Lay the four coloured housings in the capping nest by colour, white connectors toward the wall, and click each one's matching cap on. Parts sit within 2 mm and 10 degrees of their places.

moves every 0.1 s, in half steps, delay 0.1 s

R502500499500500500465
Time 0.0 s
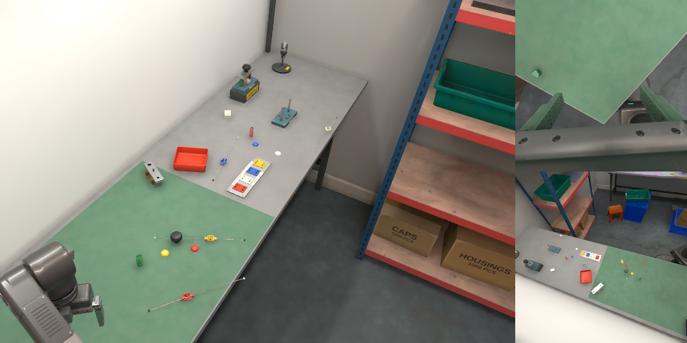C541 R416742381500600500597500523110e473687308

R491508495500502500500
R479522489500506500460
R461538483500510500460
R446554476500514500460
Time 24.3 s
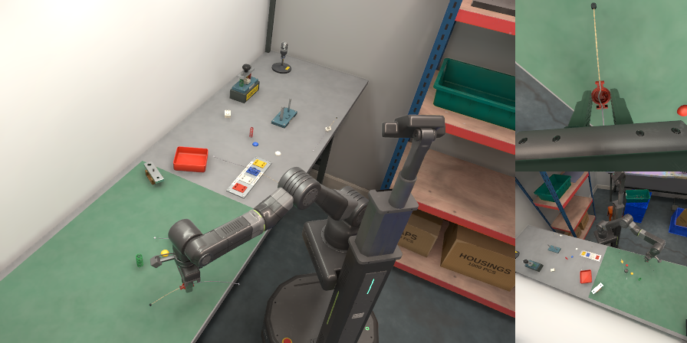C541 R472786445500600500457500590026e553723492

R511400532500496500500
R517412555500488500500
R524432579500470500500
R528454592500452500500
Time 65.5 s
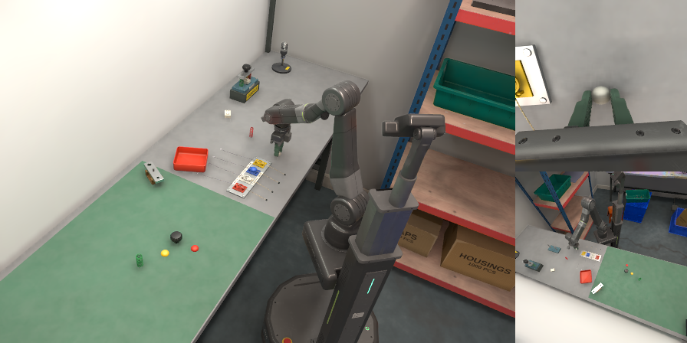C541 R550805634500600500545500589027e590691571

R489418483
R474422461
R460440441
R449460425
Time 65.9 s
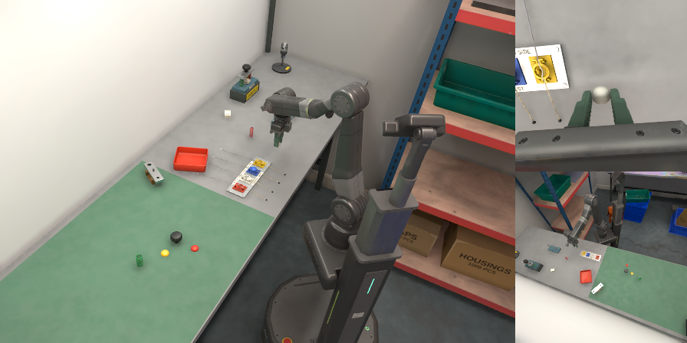C541 R545788628500600500545500589027e596688561

R445476421
R444488417
R444496417
R444502417
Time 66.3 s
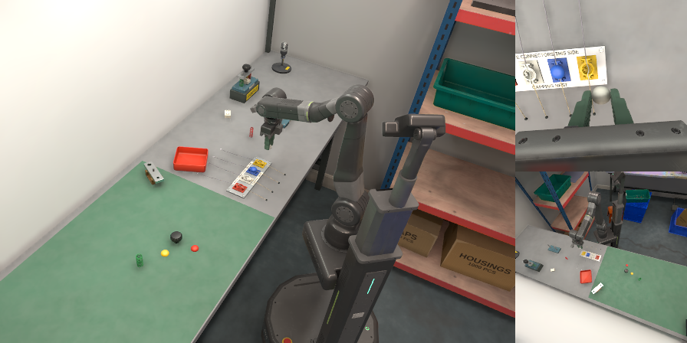C541 R535784613500600500545499589027e597687556

R444508417
R444518419
R447530424
R460542441
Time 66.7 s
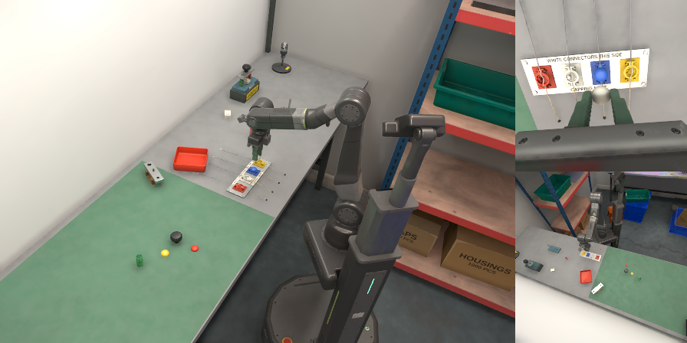C541 R521786594500600500545499589027e593687552

R472548457
R485544478
R494534491
R499518498
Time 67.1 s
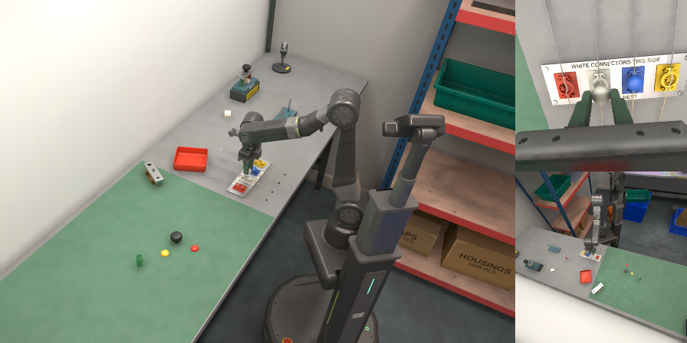C541 R516795586500600500545500589027e588689552

R502506499
hold
hold
hold
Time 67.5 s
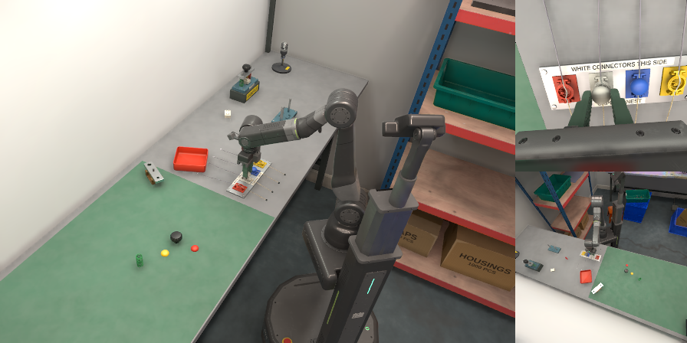C541 R515797586500600500545500589027e586689552

hold
R503498501
R503498503
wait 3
R502512499
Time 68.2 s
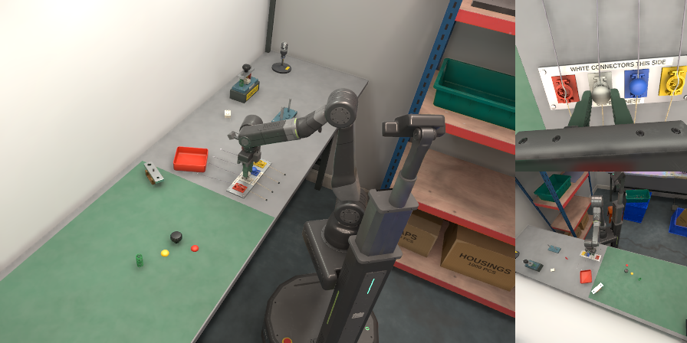C541 R516797586500600500545500589027e586689552

R503522501
R503522501500502500500
R503516501
R502516499
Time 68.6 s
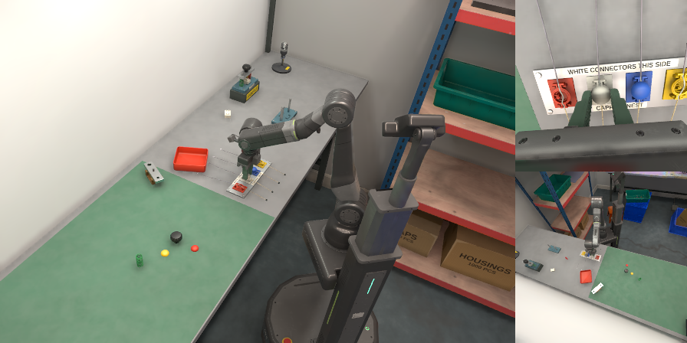C541 R516801586500600500546500589027e584690552

R502518499
R502524499
R503528501
R503530501
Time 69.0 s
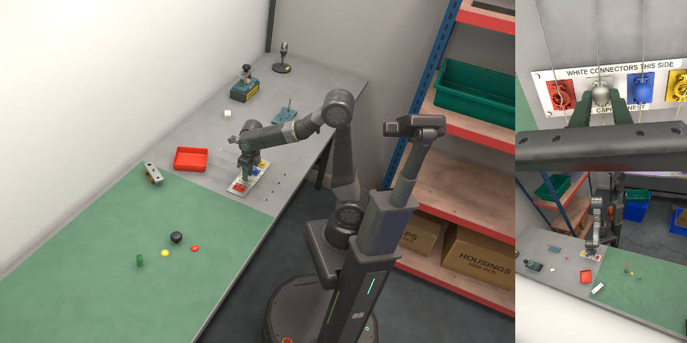C541 R516802586499600500546500589027e583690553

R503528501
R503518501
R503506501
R503496501
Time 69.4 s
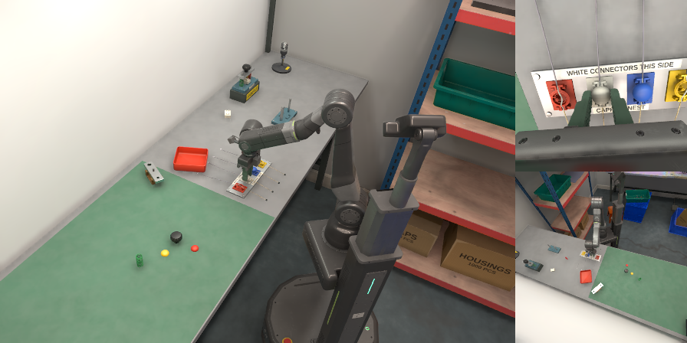C541 R516802586499600500546500589027e583690553

R504488500
R502486499
hold
hold
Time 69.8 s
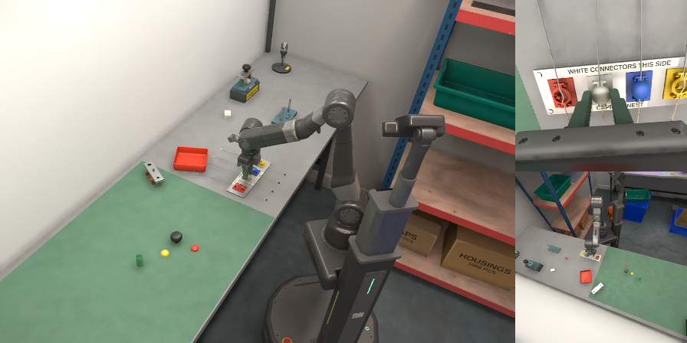C541 R516801586500600500546500589027e584690552

hold
R503506501
R503512501
hold
